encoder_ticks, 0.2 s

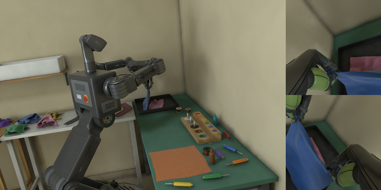R joints 99 2 -95 88 -119 90 -80, 516 75 192, 4 4 -100, 97 -24 3, 0, tips 13 46 121, 22 52 126, 3 57 124, -12 49 122, -27 50 109. L joints 92 44 -87 79 -101 58 -155, 631 218 188, -1 -7 -100, -97 25 -1, 0, tips 14 -48 121, 22 -57 127, 4 -59 123, -13 -53 122, -28 -55 109. Torso joints 352. Base. Camera -682 -1226 663, 63 72 -29, 72 -68 -12
3179,2075,972,3045,695,3073,1140,0,13,46,121,22,52,126,3,57,124,-12,49,122,-27,50,109,3098,2544,1053,2950,900,2711,290,0,14,-48,121,22,-57,127,4,-59,123,-13,-53,122,-28,-55,109,352,0,0,2048

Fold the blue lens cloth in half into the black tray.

3166,2091,973,3038,680,3063,1122,0,20,77,102,18,26,112,5,50,121,-12,48,122,-27,50,109,3091,2515,1051,2914,897,2701,285,0,20,-78,102,19,-30,114,5,-55,120,-13,-53,122,-28,-55,109,352,0,0,2048
